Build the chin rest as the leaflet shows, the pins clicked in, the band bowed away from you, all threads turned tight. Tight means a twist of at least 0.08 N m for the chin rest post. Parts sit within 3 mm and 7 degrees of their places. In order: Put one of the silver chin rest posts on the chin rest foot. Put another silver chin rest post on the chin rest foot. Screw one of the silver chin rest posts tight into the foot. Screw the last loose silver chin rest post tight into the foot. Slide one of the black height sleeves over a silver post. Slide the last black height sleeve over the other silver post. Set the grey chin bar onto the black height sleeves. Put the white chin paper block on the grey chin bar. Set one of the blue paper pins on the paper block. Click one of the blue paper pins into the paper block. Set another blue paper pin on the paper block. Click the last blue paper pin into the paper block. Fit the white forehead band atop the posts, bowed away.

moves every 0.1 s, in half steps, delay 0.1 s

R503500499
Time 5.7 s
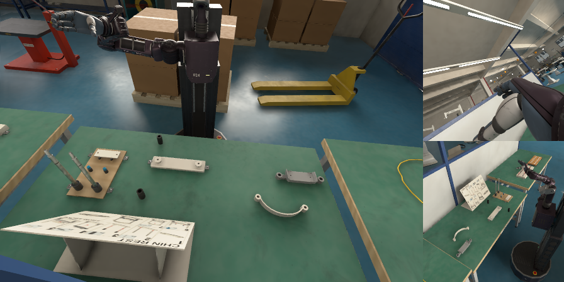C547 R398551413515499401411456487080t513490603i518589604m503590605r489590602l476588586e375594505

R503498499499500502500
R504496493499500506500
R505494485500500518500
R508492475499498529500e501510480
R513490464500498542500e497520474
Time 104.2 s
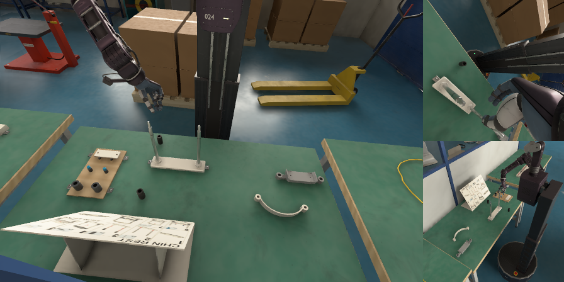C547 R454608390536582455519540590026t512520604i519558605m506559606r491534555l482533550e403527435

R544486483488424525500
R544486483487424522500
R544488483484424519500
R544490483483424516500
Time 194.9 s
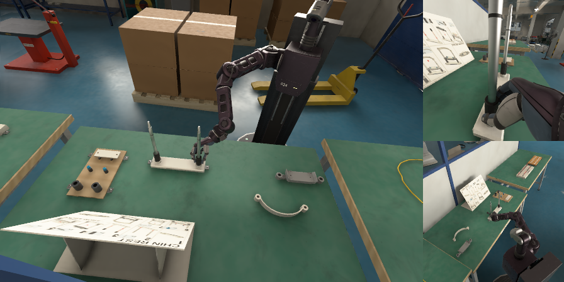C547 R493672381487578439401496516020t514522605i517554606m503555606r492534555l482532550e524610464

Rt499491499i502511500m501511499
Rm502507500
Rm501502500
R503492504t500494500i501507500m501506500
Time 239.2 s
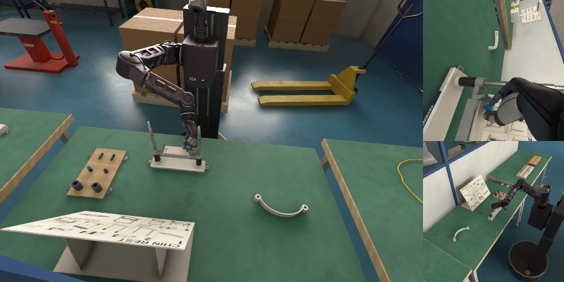C547 R481653382460576449578499437006t512527605i513554606m506537556r492534550l482534545e421591436

Ri500501500r500499504
Rm500500502r500500504l500500501
Rt500501500m499500502l500500501
Ri500499500r500500502l500500501
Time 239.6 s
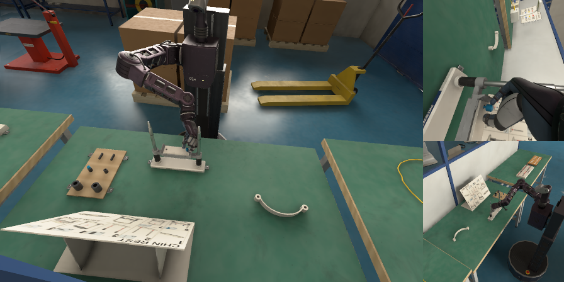C547 R481653382460576449578499437011t512523604i512556606m506537559r492534554l482534546e421591436

R502494501504500497500m500500502l500500501
R502486501512500490500l501499503
R503480499518500486500
R503476499520500485500m500500501
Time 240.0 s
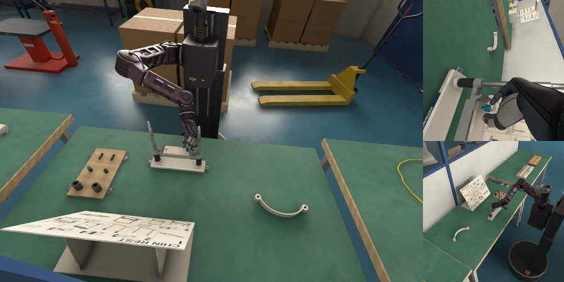C547 R481652382463580453578499437010t512524604i513556606m506537561r492534555l482533549e421590437

R503480499517500488500
hold
Rm500499501
hold
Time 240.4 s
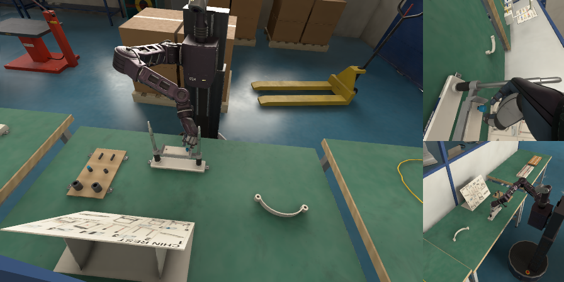C547 R481649382468586460578500437010t512524604i513556606m506537562r492534555l482533550e419587438

hold
R503498499508502493500t500505500i500494500
R501498498515502487500
R499496497521502484500t500505500i501494500
R499498497521500484500t500505500i501494500
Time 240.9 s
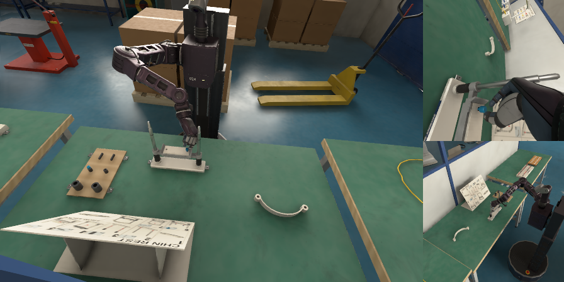C547 R481649382473590466577499437003t512528604i513551606m506536562r492534555l482533550e418587439

R501496498521500484500t500504500i501494500
R500498500519500485500t500504500i501494499
R502504501512500490500t500505500i500495499
R502512501t500505500
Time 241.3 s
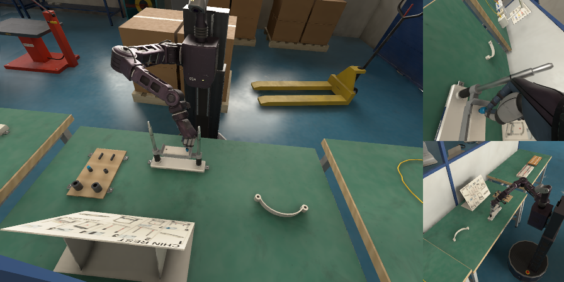C547 R481649382483596479577500437000t513532605i514544605m506536562r492534555l482533550e416587439

R502514501t501505498i501495498
R502514501t502519492i504480491m500500498r500500498l500500499
R501516503502500501500t505532482i507468480m500500497l500500498
R502518501t507539474i509462471r500500497
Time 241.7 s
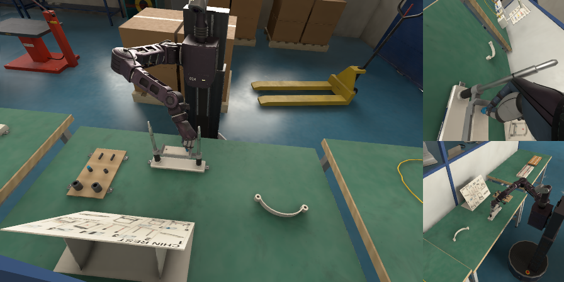C547 R481651382484596479577499437000t512535604i514542605m506536561r492534555l482533549e416589439

R500520500t507534479i508467476m500500497l500500498
R500520500t506508497i501493497m500500497r500500498l500500498
Rt505502501i498509506m500500498r500501498
Rt506504500i499506505m500499499l500501499
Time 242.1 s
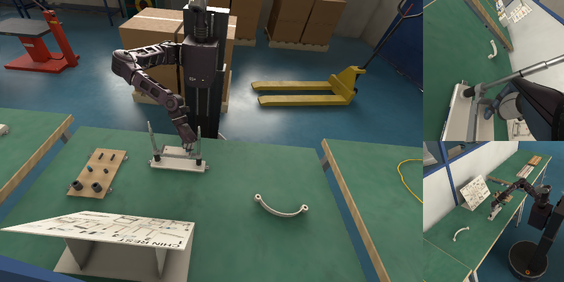C547 R481654382484597480577500437000t507548598i517523596m505538558r492533552l482533547e416591439

Rt507502501i500505503
Rt505498502i499507504m500498499
R501502503t505495503i499508504m500498500r499500501l500500501
R501494503t503494503i498509504
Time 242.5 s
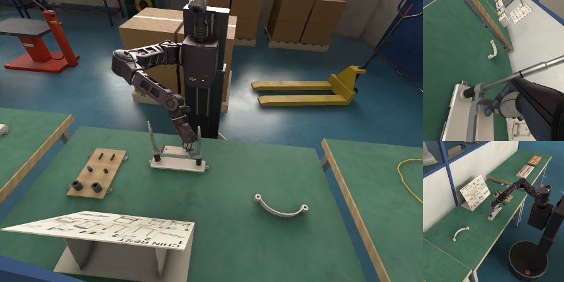C547 R481654382484597480577500437000t508549599i517527599m505539559r492534551l482534546e416591438

R501482503t504487504i497516506m500498501r500500502l500499502
R501470503t504481504i496523506m500498502r500499503l500499503
R502464501t505480504m500499503
R502468501t506484503i497519503r500500502
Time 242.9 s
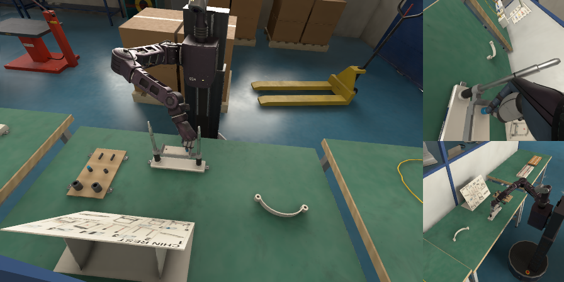C547 R481650382484597480577500437000t506538602i515537603m505537561r492534554l482533549e416589439

Ri498513502m500500501
Rr500500501
hold
hold
hold
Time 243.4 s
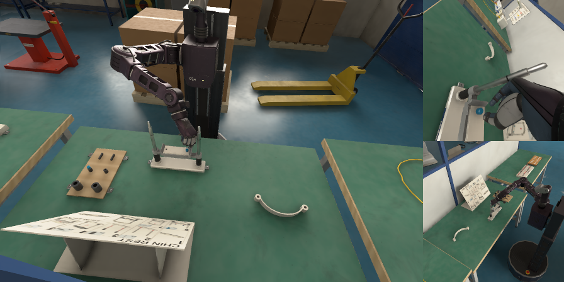C547 R481647382484597480577500437007t513525604i513553605m505537563r492533555l482533550e416587440

hold
R504500502
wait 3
Rt500505500i501496500
hold
Ri500495500
Rt500504500i500495500
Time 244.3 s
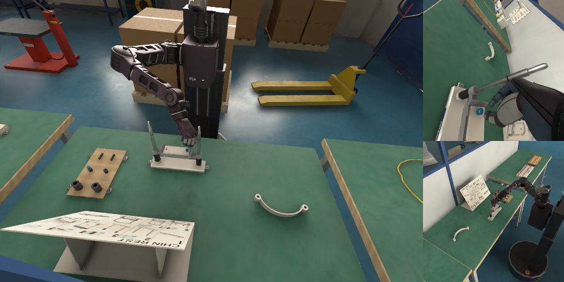C547 R481647382484597480577500437002t513529604i514550605m505537562r492533555l482533550e416587440

Rt500504500i500495500
Rt500504500i501495500
Rt500504500i501496499
Rt500504500
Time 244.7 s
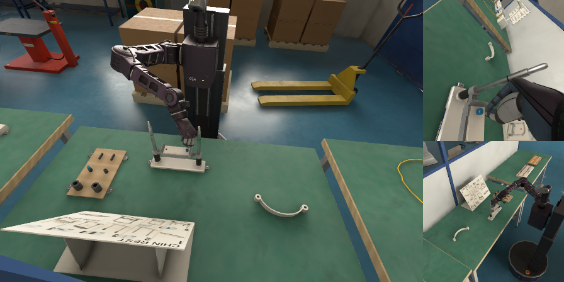C547 R481647382484597480577500437000t513533604i514545606m505537562r492533555l482533550e416587440

Rt500505498i501494498
Rt501508497i502490497m500500497r500500497l501500498
R504502502t500503498i500494498
R504510502i500495498
R504516502t501504499m500500497r500501498l500500498
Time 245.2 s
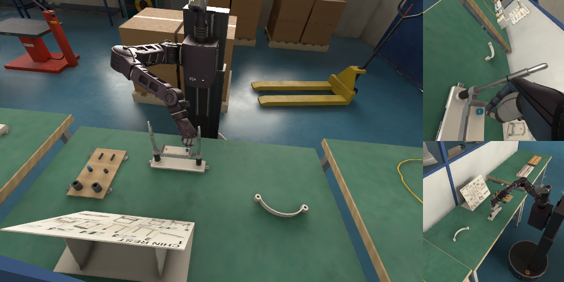C547 R481648382484597480577500437000t513534604i515542605m505537560r492533553l482533548e416587440

R501518503t501505499
R501516503t501504499i501496499l500501499e501506498
R501516503e503500499
R502514501e504504497
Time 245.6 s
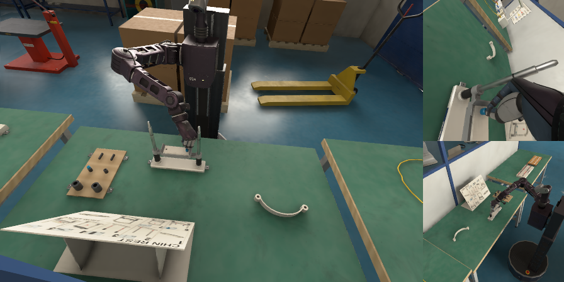C547 R481651382484597480577500437000t513534604i514543605m505537557r492534551l482533546e416589439

R504514502
R502518501t502519492i503481491
R502524501i503482491
R500526500t503512496i502489495
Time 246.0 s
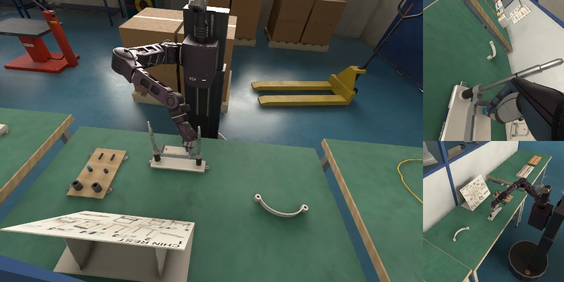C547 R482652382484596479577499437000t511534604i515541605m505537557r492534551l482534546e416589439

Rt502508498i501493498m500500501
Rr500500501l500499501
hold
Rt506509497i500491496m500500501
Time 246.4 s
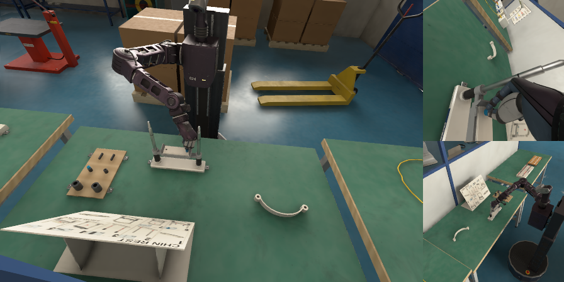C547 R482653383484596479577499437000t507535604i515541605m505537558r492534551l482534547e416590439

R496520494t507510497i501490496
R496514494t508511496i502489495
R495506493t508513496i502488495
R495500493i502487494m500500499r500500499
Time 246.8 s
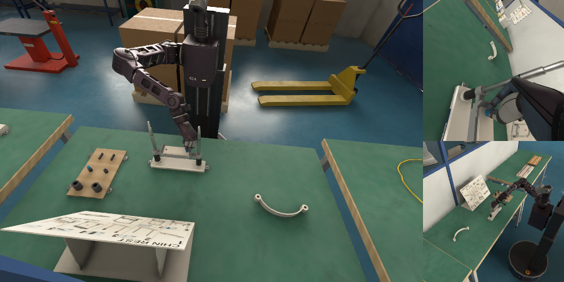C547 R482653383483596479578500437000t506534603i515541605m505537559r492534552l482533547e417590439

R498494495t507515495i501486493l501500499
R499492497t506515494i500485493
R501490498t506516493i500484492
R500498500t505509497i500491496
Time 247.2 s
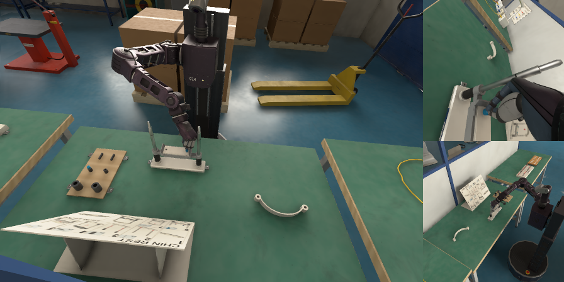C547 R482651382483597480577500437000t508538603i516537604m505537558r492534551l482533547e416589439

R502506501t506503500i500499500m500500501
R502512501t505503500r500500501l500500501
R502514501t504502500i497501500m500500502
R500518500t505501501i499503501r500500502l500500502
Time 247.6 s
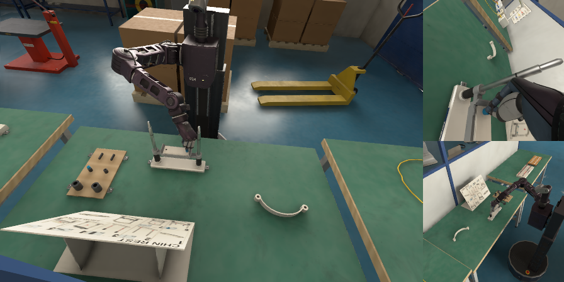C547 R482652382484597480577500437000t507539603i516536603m505537559r492534552l482533547e416589439

R500524500i499503501m500500502
R499528497t506499502i499504502r500500502
R499534497t507498502i499506502m500500502l500500501
Rt507498502l500500501
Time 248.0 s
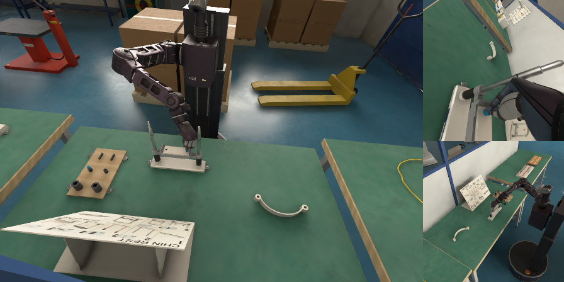C547 R482652383484596478577499437000t506539603i515537603m505537561r492534554l482533548e416590439

Rt509514495i502490495
Rt509516493i502487493m500500498r500500499l500500499
hold
Rt510515493i502491495m500500497r500500498l500500498
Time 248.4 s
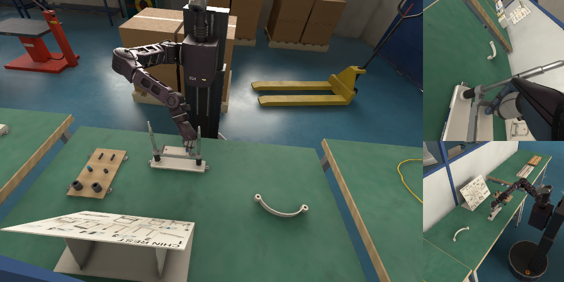C547 R482652383483596478577499437000t505543602i516530600m505537561r492534554l482533549e416590439

Rt511519490i503488492r500500498l501500498
Rt508491505i498513506r500500498
Rt507491505i498512505m500498500r499500500l501500500
Rt506490505i497515507m500497501r500500502l500500502
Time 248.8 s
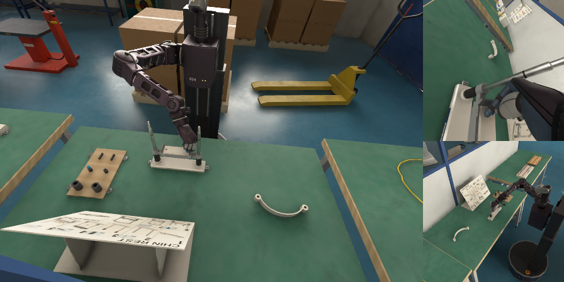C547 R482655382484596479578500437000t506549598i517525598m505539559r492534552l482533547e417591438

Rt506489506i497515507m500497502
R500500500t506487506i497516507
R499484502t505483507i496521508r500500501l500500501
R499466502t505478506i496525507m500498502r500500502l500500501
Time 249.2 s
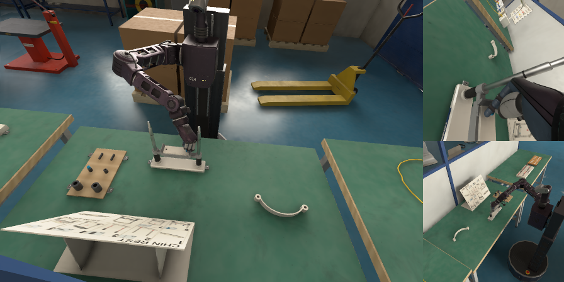C547 R482655382484597480578500437000t507548599i517527599m505538561r492534554l482533549e416591438

R497456501t504478505i496526506m500499501l500500501
R498462499i497523503m500500501
R500478500t506488503i498515503
R502492501
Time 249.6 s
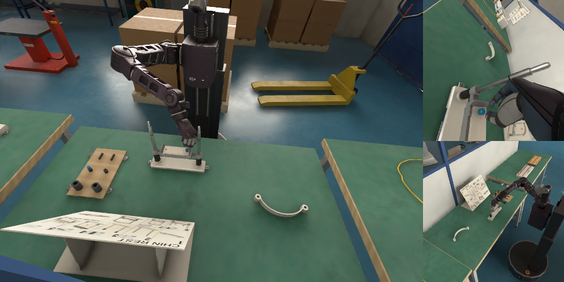C547 R481648382484597480577500437005t511527604i513553605m505537562r492534556l482533550e416587439

hold
Ri500499500
R500496504t500496500i499503500
R488478516496504503500
R470458530495508506500i500503500
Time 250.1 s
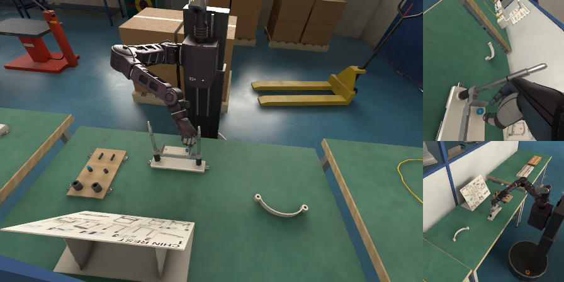C547 R481647382483597480577500437010t512524605i513555606m505537562r492534556l482533550e416587440

R444456551489514513500
R422470564487520518500e445460553
R405484567485524522500e441470558
R398492559484524523500e441482558
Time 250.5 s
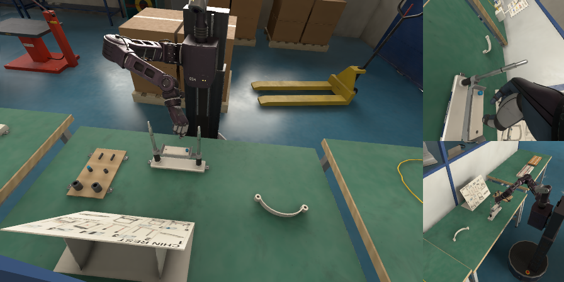C547 R469640392473593475570501429013t512521605i513557606m505537562r492534556l482533550e408580447

R394502544483524525500e446496551
R392512530483524525500
R389520513483524525500
R388526497484524523500
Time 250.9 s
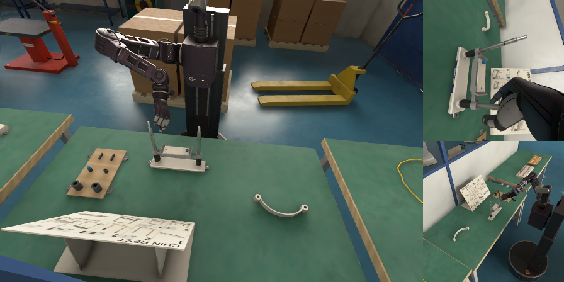C547 R447640400455584470558502418013t512521605i513557606m505537562r492534556l482533550e397579457

R388534483487524522500
R392538472489522519500
R396542463492522516500
R399542455494520513500
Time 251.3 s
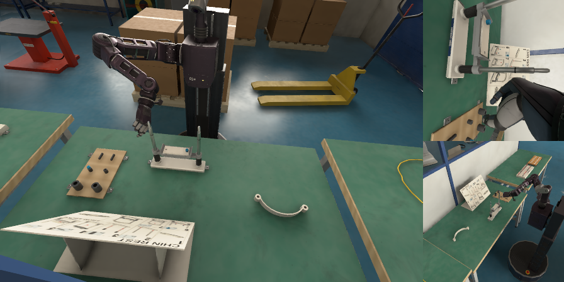C547 R424647396440574472544502410013t512521605i513557606m505537562r492534556l482533550e389585463

R404544451496522509500e489544499
R404544446496522505500e494542495
R409544445498522499500e498540490
R412542444499520497500e506530483
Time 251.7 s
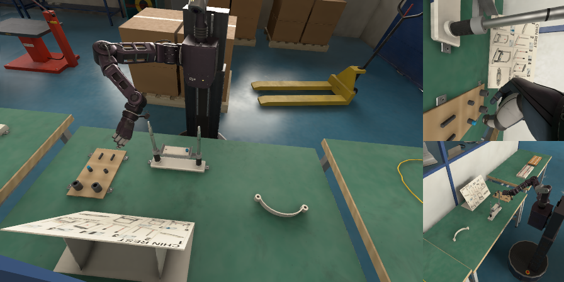C547 R405655386432571479530501405013t512521605i513557606m505537562r492534556l482533550e387593463

R422538446499520493500
R427536449500520491500
R432532451499520488500
R441528456499516488500
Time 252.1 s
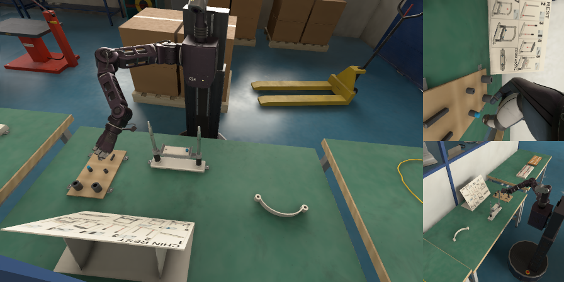C547 R389663376433574490516501401013t512521605i513557606m505537562r492534556l482533550e389599459

R465516472499510493500
R488504488
hold
hold
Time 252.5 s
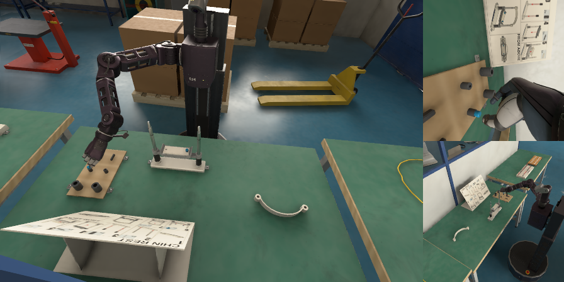C547 R382667371436577493510500401013t512521605i513557606m505537562r492534556l482533550e392602456

hold
hold
R490514502
R479526501
R473532500
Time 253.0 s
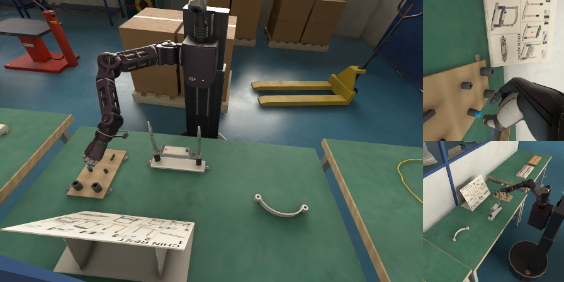C547 R381668371436577493510500401013t512521605i513557606m505537562r492534556l482533550e392602456

R476528499
R480524499
R485518499
R491510500
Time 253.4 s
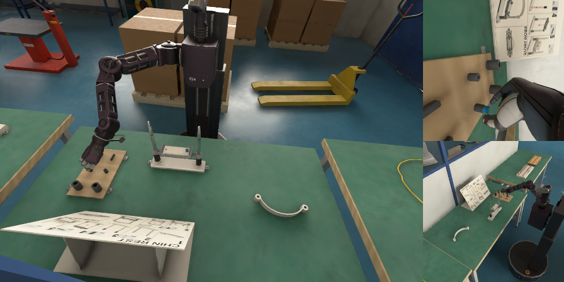C547 R376674371436577493510500401013t512521605i513557606m505537562r492534556l482533550e392606455

hold
hold
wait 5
Rt500507500i500495500
hold
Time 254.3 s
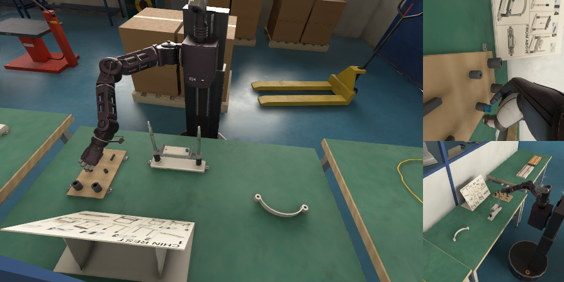C547 R375675371436577493510500401013t512521605i513557606m505537562r492534556l482533550e392607455

Ri500494500
Rt500506500i500494500
Rt500505500i500494500
Rt500502499i500497499
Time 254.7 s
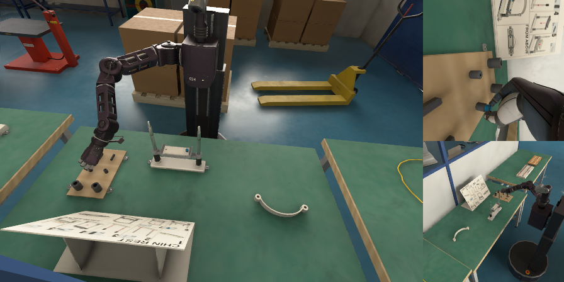C547 R375675371436577493510500401003t512528605i513551606m505537562r492534556l482533550e392607455

R502498501t501506497i501493497m500500498r500500498l500500499
Rm500500497l500500498
Rt501509498i501492498r500500497
Rt501508498i501493498m500500497l501500498
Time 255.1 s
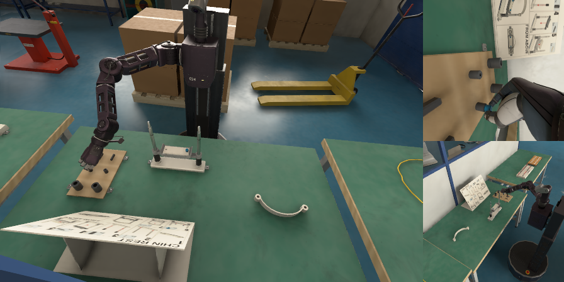C547 R375675371436577493510500401002t512528604i513550605m505537560r492534554l482533548e392607455

hold
Rm500500497r500500498l501500498
hold
R502496501
R502490501m500500499r499501498l500501499
R502484501
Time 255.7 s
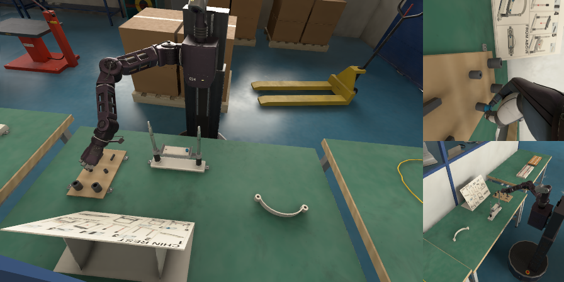C547 R375675371436577493510500401002t512529605i513550606m505537557r492534551l483533546e392607455

R501476503
R501468503
R502458501
R504454502
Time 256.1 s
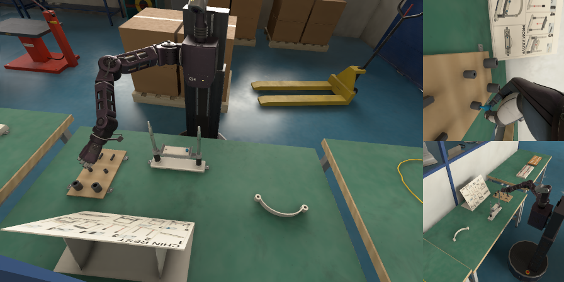C547 R375671371436577493510500401002t512529605i513550606m505537556r491535550l482534545e391605456

R502466501
hold
hold
hold
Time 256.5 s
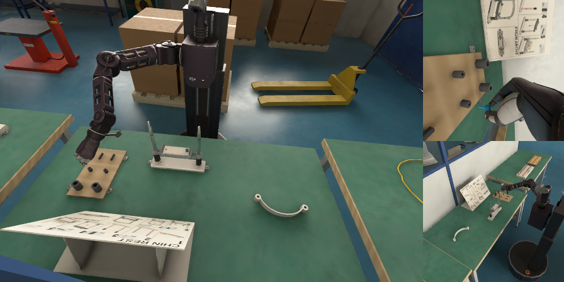C547 R375665371436577493511500401002t512529605i513550606m505537556r491535550l482534545e391602457

hold
R536476522500496500500
R570456543498494499500
R591440555496492498500
